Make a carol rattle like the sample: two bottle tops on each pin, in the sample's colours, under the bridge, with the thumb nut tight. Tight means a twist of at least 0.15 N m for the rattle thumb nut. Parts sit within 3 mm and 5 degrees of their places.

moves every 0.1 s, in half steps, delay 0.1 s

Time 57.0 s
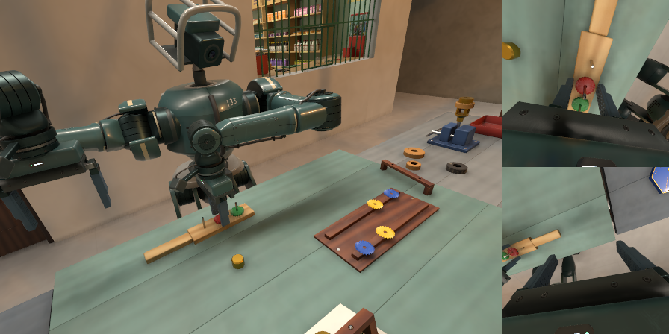C529 R413567339500600500409500459110e353543373 L473600370500600500446500584048e543547399

L500498500
L500486500
L501466499
L508438497
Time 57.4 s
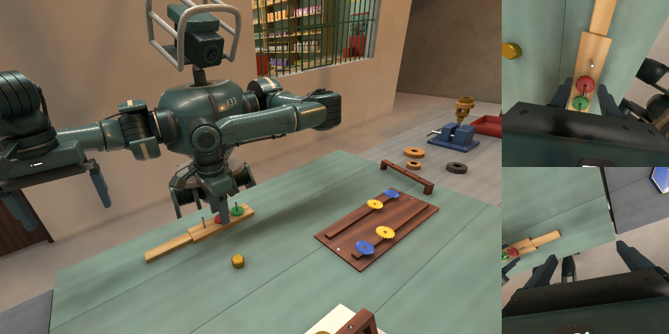C529 R413567339500600500409500459110e353543373 L473598369500600500446500584048e543546399

L524420489
L559428473
L595452458
L616476450
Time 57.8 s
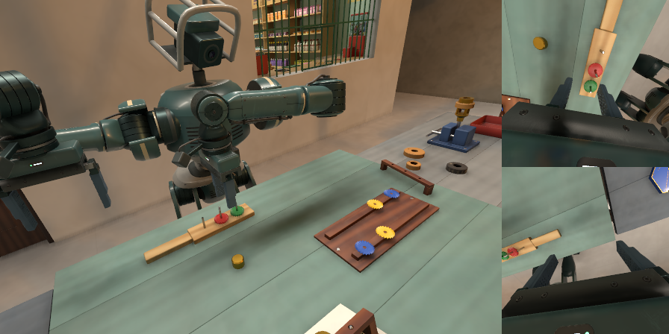C529 R413567339500600500409500459110e353543373 L482583366499600500446500584048e546539401

L623492449
L623500449
L622500447500502497500
L622500447
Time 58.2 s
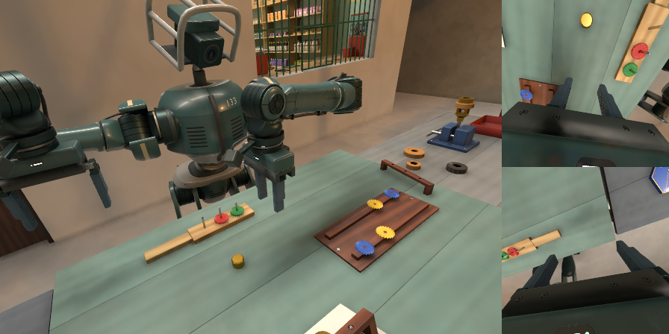C529 R413567339500600500409500459110e353543373 L508581355499600500447499585048e558540408

L622500447
L622504447
L618510449
L604526455
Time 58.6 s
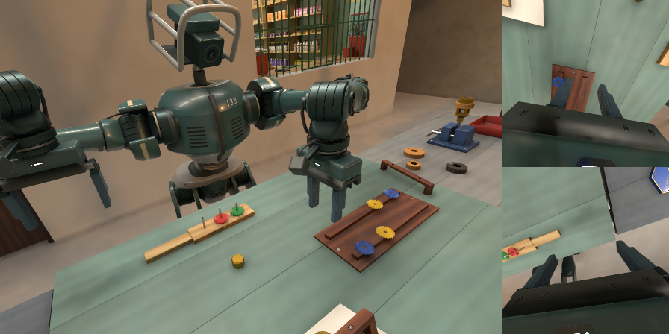C529 R413567339500600500409500459110e353543373 L534582344500600500447500585048e563542411

L585542462
L552544477
L521536490499502499500
L504520496
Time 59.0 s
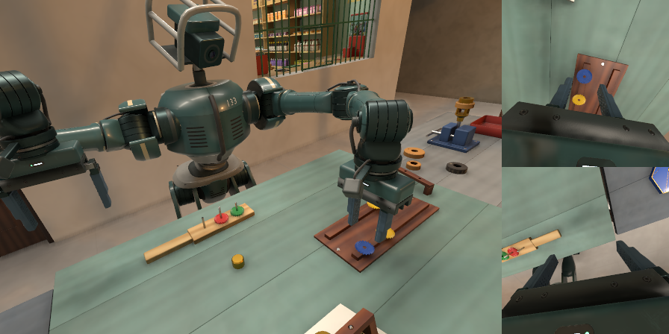C529 R413567339500600500409500459110e353543373 L549590338500600500447500585048e564546411

hold
hold
hold
L497510500
L499522501
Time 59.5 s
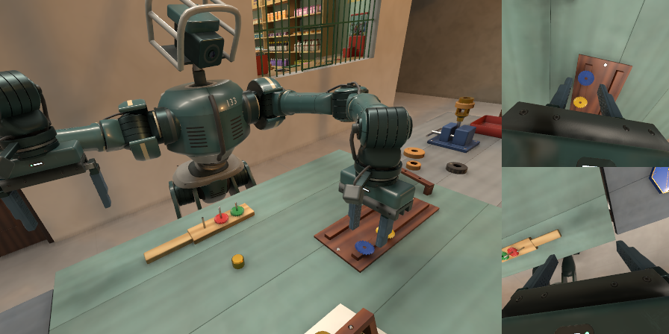C529 R413567339500600500409500459110e353543373 L549592338500600500448500585048e564547411

L501534501
L501536501
L500532500
L500524500
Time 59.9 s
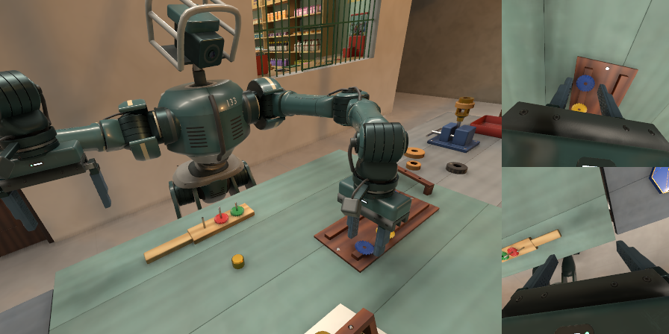C529 R413567339500600500409500459110e353543373 L549599338500600500448500585048e565550411

hold
hold
hold
L500500500500500500482
hold
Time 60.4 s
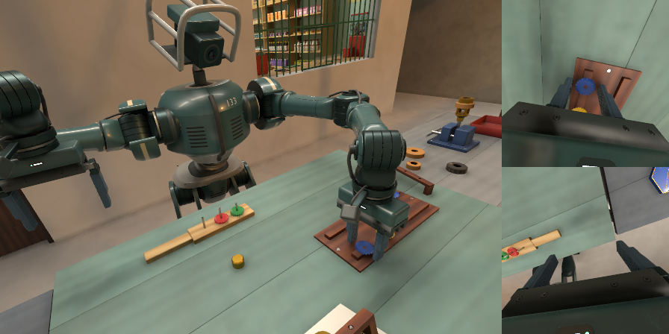C529 R413567339500600500409500459110e353543373 L549601338500600500448500585048e565551411

hold
hold
L500498500
L500484500500500500493
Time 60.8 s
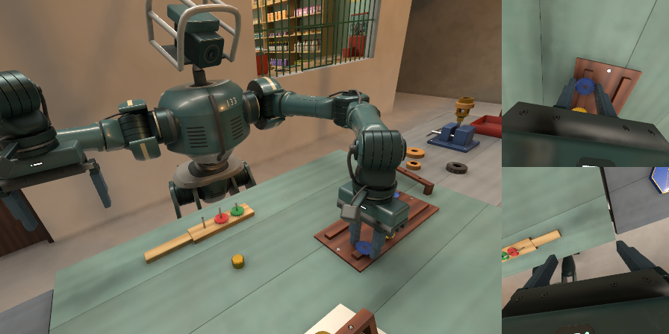C529 R413567339500600500409500459110e353543373 L549601338500600500448500585035e565551411

L497466500500500500504
L485438505
L466422512
L428432523
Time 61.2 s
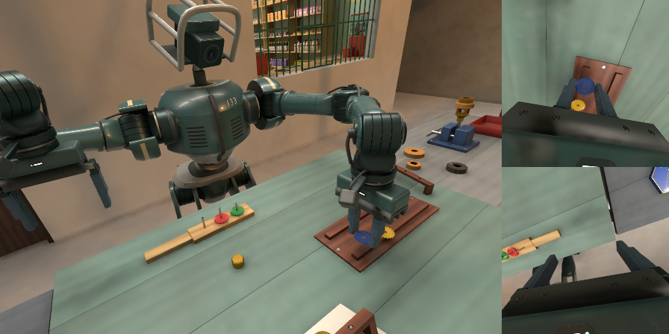C529 R413567339500600500409500459110e353543373 L547591339500600500448500585035e564548411

L393460531
L374482537501498501500
L371494540
L372498541e468486481
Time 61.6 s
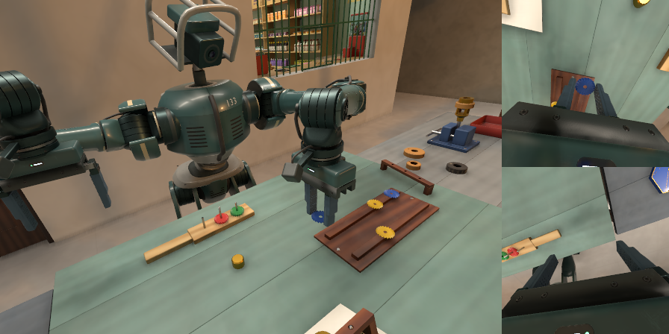C529 R413567339500600500409500459110e353543373 L525583345500600500447500585035e562543410

L371500540e458488474
L369500539e448490470
L371500540
L371500540500498500500
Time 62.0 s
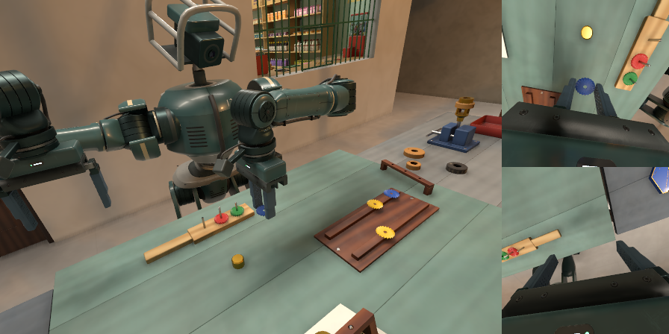C529 R413567339500600500409500459110e353543373 L497583353500600500447500585035e553541405

L372500539
L382506534
L397514530
L430520522
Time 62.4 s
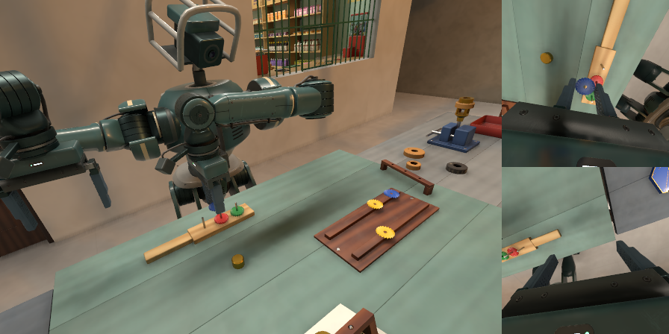C529 R413567339500600500409500459110e353543373 L471584361501600500446500584035e538539398

L462522514
L485514505
hold
hold
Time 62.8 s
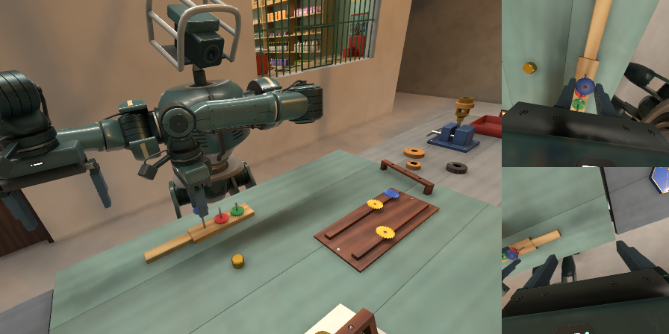C529 R413567339500600500409500459110e353543373 L463587364500600500446500584035e531540396

hold
hold
hold
L503500500
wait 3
L499512499
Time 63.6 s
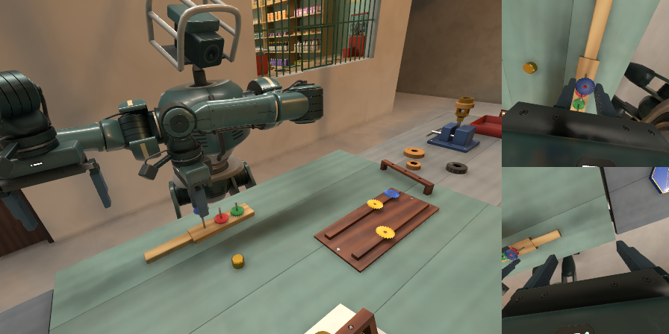C529 R413567339500600500409500459110e353543373 L464587363500600500446500584035e531540396

L497526500
L497534500
L497532500
L500532500
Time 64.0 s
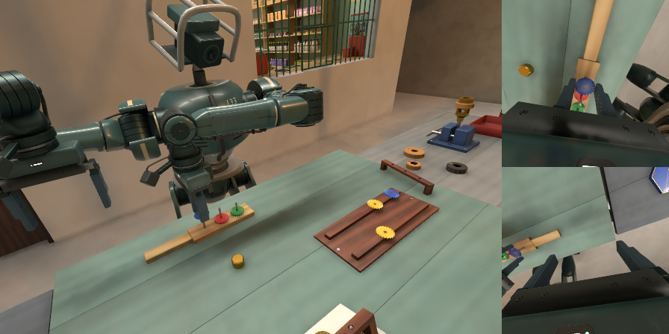C529 R413567339500600500409500459110e353543373 L463592363500600500446500584035e531542396

L500532500
L500530500499500501500
L500524500
L500514500
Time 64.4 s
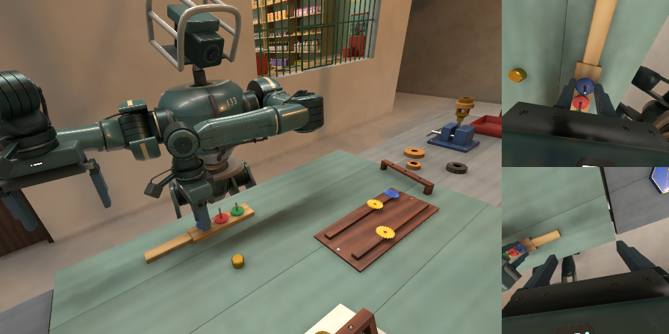C529 R413567339500600500409500459110e353543373 L463598363500600500446500584035e531546395

hold
hold
hold
L500500500500500500513
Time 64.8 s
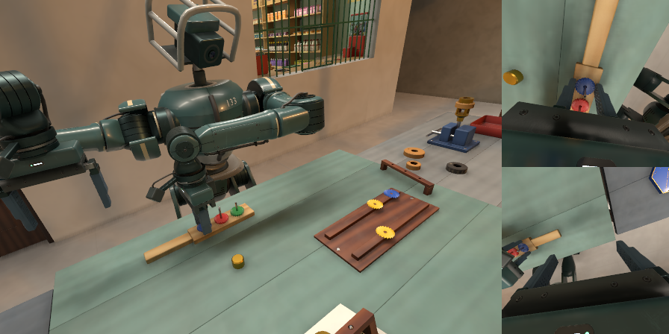C529 R413567339500600500409500459110e353543373 L463600363500600500446500584035e531547395

hold
hold
hold
L500492500
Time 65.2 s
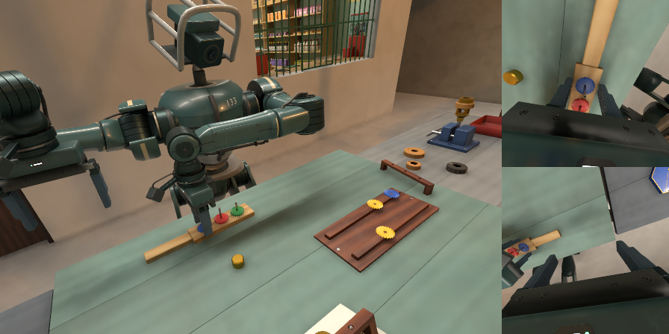C529 R413567339500600500409500459110e353543373 L463600363500600500446500584048e531547395

L500478500
L503452500
L510424501
L540418505
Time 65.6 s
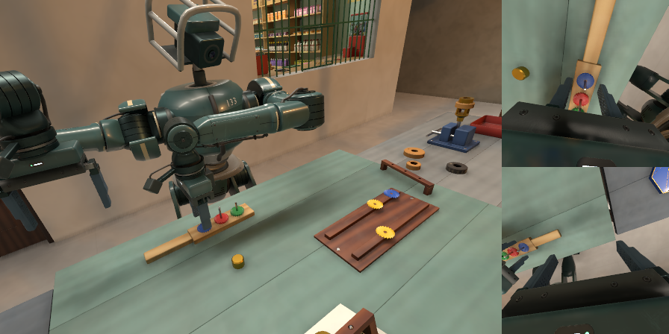C529 R413567339500600500409500459110e353543373 L464593363500600500446500584048e531544395

L581436511
L614462517
L628482519
L631496519503502500500
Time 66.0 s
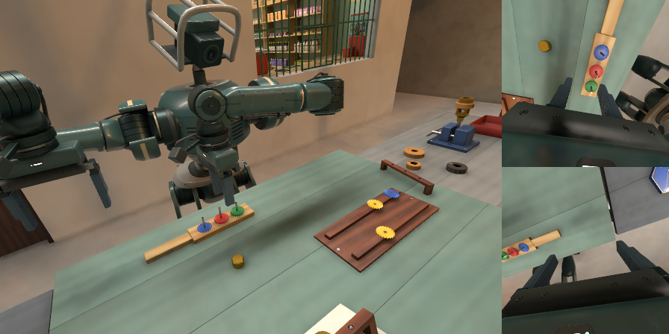C529 R413567339500600500409500459110e353543373 L482581366500600499446501584048e544538401

L631500519
L631500519
L631500519
L629500518
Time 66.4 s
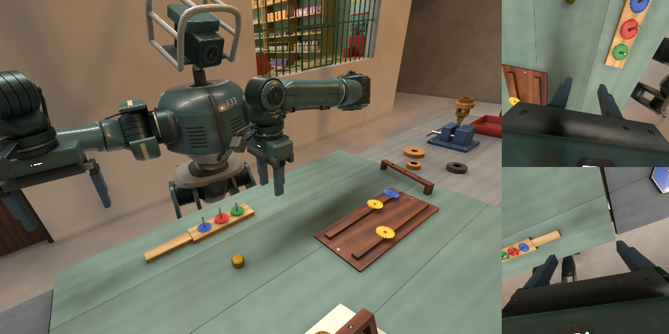C529 R413567339500600500409500459110e353543373 L510581370499600500447500585048e566541414

L629500518
L629500518
L632500518
L632500518
